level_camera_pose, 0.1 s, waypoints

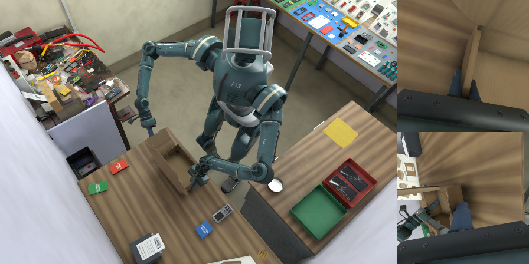R -227 1403 796, 26 70 -67, -48 69 54, 0. L -5 1479 552, -35 89 -27, -64 -2 77, 9. Base. Camera 1503, 2 86 52, 100 -2 0
R443851449526570433452569554000 L499870388465589473436498577009 B500500500

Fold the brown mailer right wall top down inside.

R450843442516574434448563558013 L499871388463588471436499577000
